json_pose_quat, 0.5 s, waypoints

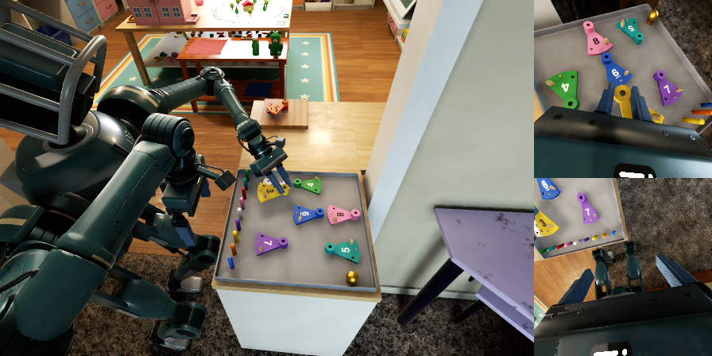R 332 -120 317, 0 0 -100, 0 -100 0, 110. L 497 147 108, 54 -44 -71, -63 -78 1, 27. Base. Camera 527 -451 801, -9 67 -74, 99 9 -4
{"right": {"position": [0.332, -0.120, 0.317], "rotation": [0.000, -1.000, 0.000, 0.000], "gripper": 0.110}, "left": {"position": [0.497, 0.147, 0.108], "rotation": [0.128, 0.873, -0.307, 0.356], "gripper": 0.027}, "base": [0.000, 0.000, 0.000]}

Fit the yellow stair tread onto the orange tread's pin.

{"right": {"position": [0.332, -0.120, 0.318]}, "left": {"position": [0.474, 0.336, 0.177], "rotation": [0.036, 0.922, -0.091, 0.375], "gripper": 0.000}}
